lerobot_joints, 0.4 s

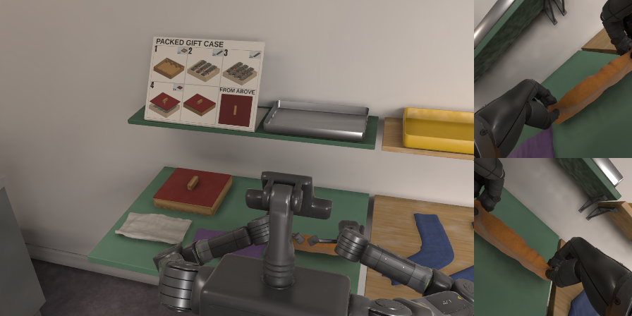R joints 72 39 -66 130 17 -90 68, 525 -103 833, 37 0 -93, 93 10 37, 0, tips 15 35 124, 22 46 124, 5 46 125, -12 47 122, -27 49 109. L joints 62 31 -55 129 11 -95 57, 525 86 833, 37 -1 -93, -92 10 -37, 0, tips 16 -40 122, 21 -53 124, 5 -51 123, -13 -49 122, -28 -51 109. Torso joints 153. Base. Camera -597 -158 1788, 82 29 -50, 30 -95 -5
{"right_j1.pos": 72.4, "right_j2.pos": 39.1, "right_j3.pos": -66.5, "right_j4.pos": 129.9, "right_j5.pos": 17.2, "right_j6.pos": -90.4, "right_j7.pos": 67.9, "right_grip.pos": 0, "right_thumb_x.pos": 14.8, "right_thumb_y.pos": 34.9, "right_thumb_z.pos": 124.4, "right_index_x.pos": 22.1, "right_index_y.pos": 46.5, "right_index_z.pos": 124.4, "right_middle_x.pos": 4.6, "right_middle_y.pos": 46.2, "right_middle_z.pos": 125.0, "right_ring_x.pos": -12.4, "right_ring_y.pos": 46.7, "right_ring_z.pos": 121.9, "right_little_x.pos": -27.3, "right_little_y.pos": 48.6, "right_little_z.pos": 109.4, "left_j1.pos": 61.9, "left_j2.pos": 30.9, "left_j3.pos": -55.2, "left_j4.pos": 128.8, "left_j5.pos": 11.3, "left_j6.pos": -94.5, "left_j7.pos": 57.3, "left_grip.pos": 0, "left_thumb_x.pos": 15.8, "left_thumb_y.pos": -40.2, "left_thumb_z.pos": 122.0, "left_index_x.pos": 21.1, "left_index_y.pos": -53.0, "left_index_z.pos": 124.4, "left_middle_x.pos": 4.6, "left_middle_y.pos": -51.2, "left_middle_z.pos": 123.4, "left_ring_x.pos": -12.6, "left_ring_y.pos": -48.7, "left_ring_z.pos": 121.8, "left_little_x.pos": -27.8, "left_little_y.pos": -50.7, "left_little_z.pos": 109.2, "t1.pos": 152.7, "forward.pos": 0.0, "left.pos": 0.0, "turn_left.pos": 0.0}

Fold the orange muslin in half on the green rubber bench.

{"right_j1.pos": 68.9, "right_j2.pos": 40.1, "right_j3.pos": -69.1, "right_j4.pos": 132.9, "right_j5.pos": 11.0, "right_j6.pos": -90.6, "right_j7.pos": 70.0, "right_grip.pos": 0, "right_thumb_x.pos": 16.9, "right_thumb_y.pos": 53.6, "right_thumb_z.pos": 117.7, "right_index_x.pos": 19.9, "right_index_y.pos": 38.8, "right_index_z.pos": 121.2, "right_middle_x.pos": 4.1, "right_middle_y.pos": 42.6, "right_middle_z.pos": 122.6, "right_ring_x.pos": -12.4, "right_ring_y.pos": 46.6, "right_ring_z.pos": 121.9, "right_little_x.pos": -28.0, "right_little_y.pos": 49.4, "right_little_z.pos": 109.3, "left_j1.pos": 59.0, "left_j2.pos": 32.5, "left_j3.pos": -58.7, "left_j4.pos": 131.7, "left_j5.pos": 6.3, "left_j6.pos": -94.0, "left_j7.pos": 60.0, "left_grip.pos": 0, "left_thumb_x.pos": 17.0, "left_thumb_y.pos": -49.8, "left_thumb_z.pos": 118.5, "left_index_x.pos": 19.9, "left_index_y.pos": -46.2, "left_index_z.pos": 122.1, "left_middle_x.pos": 4.2, "left_middle_y.pos": -50.7, "left_middle_z.pos": 122.9, "left_ring_x.pos": -12.6, "left_ring_y.pos": -48.6, "left_ring_z.pos": 121.8, "left_little_x.pos": -27.7, "left_little_y.pos": -50.6, "left_little_z.pos": 109.2, "t1.pos": 152.9, "forward.pos": 0.1, "left.pos": 0.2, "turn_left.pos": 0.0}
